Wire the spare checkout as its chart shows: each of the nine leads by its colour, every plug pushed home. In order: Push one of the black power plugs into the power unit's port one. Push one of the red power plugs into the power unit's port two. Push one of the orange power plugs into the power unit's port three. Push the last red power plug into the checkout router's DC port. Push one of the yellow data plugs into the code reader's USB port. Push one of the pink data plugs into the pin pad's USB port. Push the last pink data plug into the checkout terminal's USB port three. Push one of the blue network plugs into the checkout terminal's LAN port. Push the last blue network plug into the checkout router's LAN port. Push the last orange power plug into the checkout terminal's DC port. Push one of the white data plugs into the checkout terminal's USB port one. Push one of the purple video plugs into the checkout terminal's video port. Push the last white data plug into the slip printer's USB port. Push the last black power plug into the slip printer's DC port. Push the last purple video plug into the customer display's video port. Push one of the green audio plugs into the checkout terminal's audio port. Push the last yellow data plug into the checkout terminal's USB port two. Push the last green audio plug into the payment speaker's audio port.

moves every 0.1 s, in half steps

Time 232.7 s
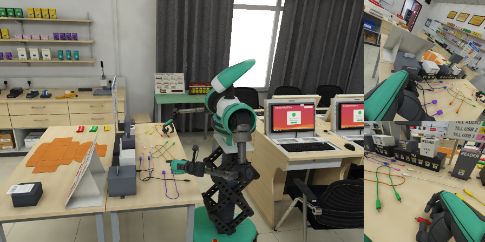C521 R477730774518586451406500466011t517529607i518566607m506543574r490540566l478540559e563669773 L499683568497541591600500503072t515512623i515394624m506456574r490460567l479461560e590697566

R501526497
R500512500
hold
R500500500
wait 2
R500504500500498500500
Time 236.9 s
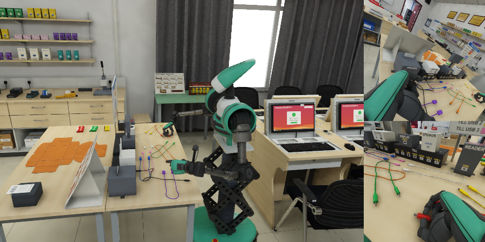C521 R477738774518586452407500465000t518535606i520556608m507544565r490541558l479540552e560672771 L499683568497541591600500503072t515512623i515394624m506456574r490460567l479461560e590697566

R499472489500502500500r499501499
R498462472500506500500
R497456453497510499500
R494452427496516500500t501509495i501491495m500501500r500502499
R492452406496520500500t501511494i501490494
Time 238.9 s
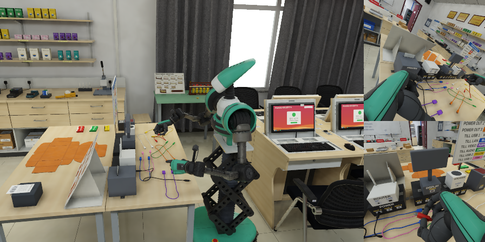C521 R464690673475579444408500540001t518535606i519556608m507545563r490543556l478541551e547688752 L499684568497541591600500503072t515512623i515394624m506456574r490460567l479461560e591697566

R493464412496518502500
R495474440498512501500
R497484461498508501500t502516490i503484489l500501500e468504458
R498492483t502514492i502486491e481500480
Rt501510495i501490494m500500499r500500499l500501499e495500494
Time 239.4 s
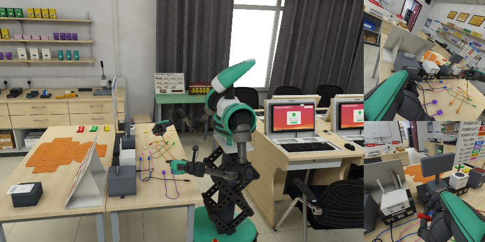C521 R462684658468577445413500550000t518535606i519556608m507545563r490543556l478542551e535693735 L499684568497541591600500503072t515512623i515394624m506456574r490460567l479461560e590697566

R500500500t501507496i502492495
hold
hold
hold
B500503500
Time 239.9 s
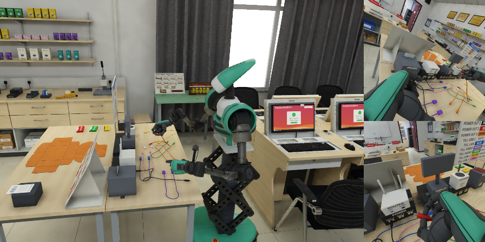C521 R462684658469577445413500550001t518535606i520556608m507545562r490543555l478543550e536693735 L499683568497541591600500503072t515512623i515394624m506456574r490460567l479461560e590697566

B500512500
B500525500
B500536500
R503498488503500501500 B500544500
B500548500
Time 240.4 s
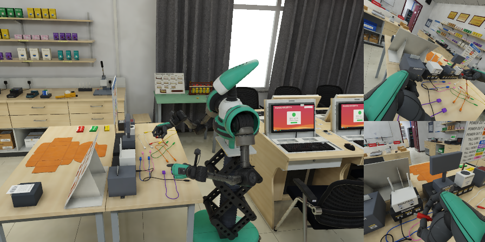C521 R464684644469577445413500550001t518535606i520556608m507545562r490543555l478543550e538693721 L502683555497541591600500503072t515512623i515394624m506456574r490460567l479461560e593697553

B500548500
B500543500
B500534500
B500522500
B500510500
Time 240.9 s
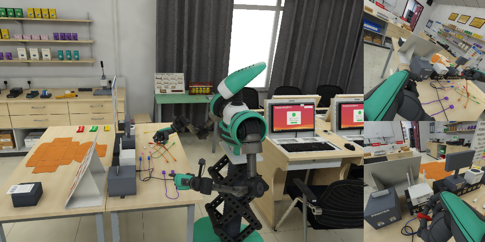C521 R468684624468578446413499550001t518535606i520556608m507545562r490543555l478543550e541693702 L505684534497540592600500503072t515512623i515394624m506456574r490460567l479461560e596697533

hold
hold
hold
hold
hold
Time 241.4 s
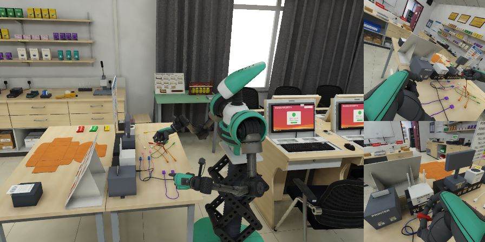C521 R467684625468577445413500550001t518535606i520556608m507545562r490543555l478543550e541693701 L505683535497541591600500503072t515512623i515394624m506456574r490460567l479461560e596697533

hold
hold
hold
hold
hold
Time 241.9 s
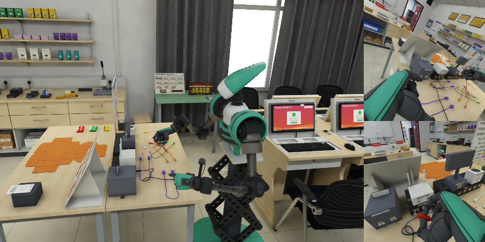C521 R467684625468577445413500550001t518535606i520556608m507545562r490543555l478543550e541693701 L505683535497541591600500503072t515512623i515394624m506456574r490460567l479461560e596697533

hold
R497510504500506500500
R494522505501514497500
R488542508502526495500
R482558513504536494500
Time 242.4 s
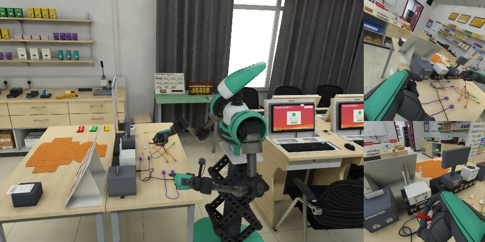C521 R466689626465578449418501558001t518535606i520556608m507545562r490543555l478543550e542694699 L505683535497541591600500503072t515512623i515394624m506456574r490460567l479461560e596697533

R476580518503546492500
R472592520502554490500t501509496m500500501r500500501l501499501e508516452
R470598521501560488500t502511495i501490494e502514444
R468596520501560488500t502513493i501488492e498510436
R467594518499554489500t502515492i501486491e495506436
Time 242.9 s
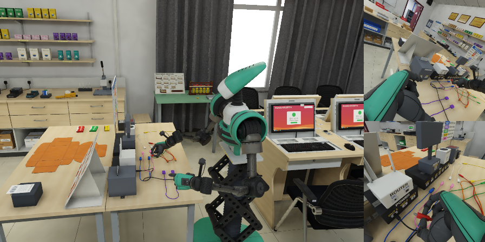C521 R459710631453582467450506586001t519535606i521556608m507545563r490543556l478542551e544698686 L505683535497541591600500503072t515512623i515394624m506456574r490460567l479461560e596697533

R463584516498548492500t502517490i501485489e488500439
R458572509499538494500t503518489i502483488e480494445
R453558503497526495500t502518489e473488453
R454540498498514496500
R460526495t502517490i504484489
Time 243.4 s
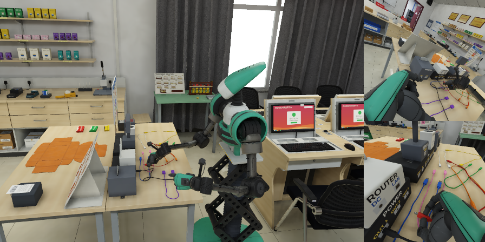C521 R447731634451585483483510598000t519535606i519556607m507545563r490543556l478542551e539696673 L505684535497541591600500503072t515512623i515394624m506456574r490460567l479461560e596697533

R471516496
R481510498
Rt502516491i504485490
Rt501511494i502489493m500500499r500500499l500501499
Rt501507497i502492496
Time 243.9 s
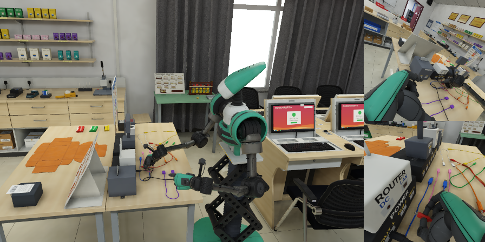C521 R443733634451585483483510598001t519535606i519556608m507545563r490543556l478542551e536695671 L505683535497541591600500503072t515512623i515394624m506456574r490460567l479461560e596697533

hold
Ri498492494
Ri500492495l500500501
hold
hold
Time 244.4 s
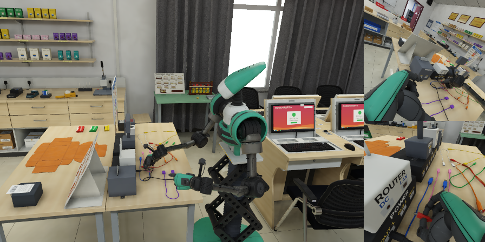C521 R443733634451585483483510598001t519535606i519556608m507545562r490543555l478542551e536695671 L505684535497541591600500503072t515512623i515394624m506456574r490460567l479461560e596697533

hold
hold
R488498497501502493500
R479496494502504486500
R474496493503504483500t500509496i500491495m500500501
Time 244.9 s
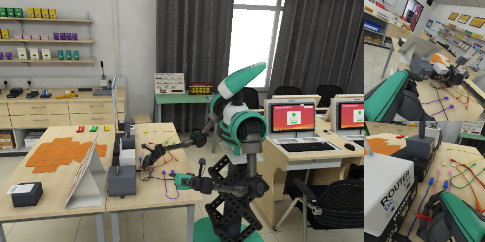C521 R441733633455588484485510598001t519535606i520556608m507545562r490543555l478542551e533693668 L505683535497541591600500503072t515512623i515394624m506456574r490460567l479461560e596697533

R478496495503504483500t500508496i500492495
R487496495
hold
R501500502502500499500
hold
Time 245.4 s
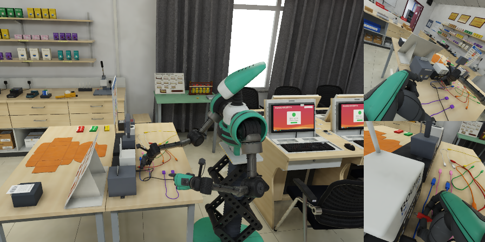C521 R438733632462591486488510599001t519535606i519556608m507545563r490543555l478542551e529689664 L505684535497541591600500503072t515512623i515394624m506456574r490460567l479461560e596697533

hold
R492498497
R487498495
R488498497
R493500499
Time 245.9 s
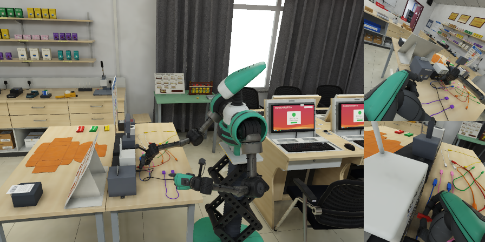C521 R437733632462591486488509599001t518535606i519556608m507545563r490543555l478542551e527687663 L505684535497541591600500503072t515512623i515394624m506456574r490460567l479461560e596697533

hold
Rt501510495i502491494
Rt501512494i502489493
Rt502514493i503487492
Rt502515492i502485490
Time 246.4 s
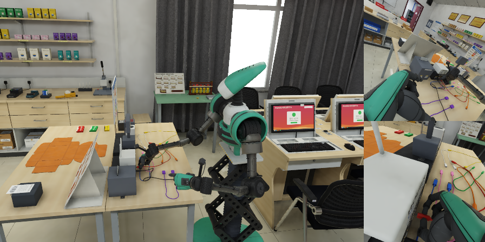C521 R436733632462591487488509599001t518535606i522557608m507545563r490543555l478542551e527687663 L505683535497541591600500503072t515512623i515394624m506456574r490460567l479461560e596697533

Rt503517490i501483488
R497500499t503518489i503483487l501499500
R494500501500506500500t505524483i506478482r500500501
R488498499500510500500t505526481i506476480e482480491
R486496498500512500500t505528481i506475480e475474490
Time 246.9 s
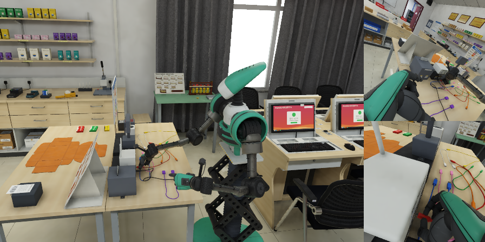C521 R436733631462592488491509599000t518535606i519556608m507545563r490543556l478542551e526685661 L505683535497541591600500503072t515512623i515394624m506456574r490460567l479461560e596697533

R482496500500512500500e477472489
R480496501498512501500i506475479e480472485
R480496501498510501500i507474477e480472485
R477498502500508500500e478472486
R480500501500506500500t506526479i506474478r499500499e480476487
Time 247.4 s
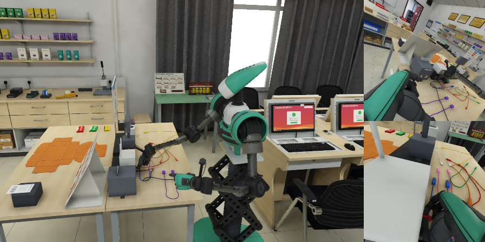C521 R434733631460591491499510600000t515536606i518557608m507545563r490543556l478542551e521680659 L506683535497541591600500503072t515512623i515394624m506456574r490460567l479461560e596697533

R481498502
hold
hold
hold
hold
hold
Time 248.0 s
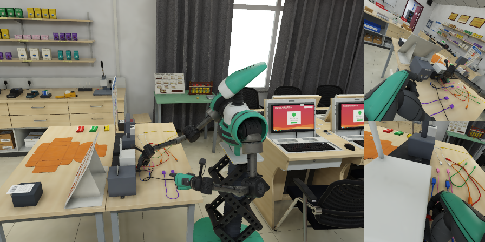C521 R433733631460591491501510600000t513537605i519557608m507545563r489543556l478541551e520679658 L506683535497541591600500503072t515512623i515394624m506456574r490460567l479461560e596697533

R489496505t506517490i504482489
R495496507t501503499i501496499
R495496507t500499500i500501500e493496512
R496496506t500499499i500502500e488494512
R500494504t501499499i499503499
